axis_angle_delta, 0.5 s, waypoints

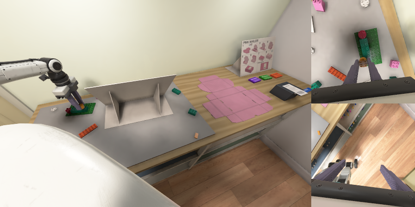R 331 -360 307, 0 0 -100, -16 -99 0, 128. L 304 661 77, 0 0 -100, 83 55 0, 30. Base. Head 30 46. Camera 140 40 563, 60 35 -72, 50 -87 0

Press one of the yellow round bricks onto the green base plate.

right position: 0.0 0.0 0.0
left position: 3.2 -1.3 -1.2; rotation: 0.06 -0.01 1.00 4.4; gripper: 2.0
base: 0.0 0.0 0.0
head: -0.1 0.0
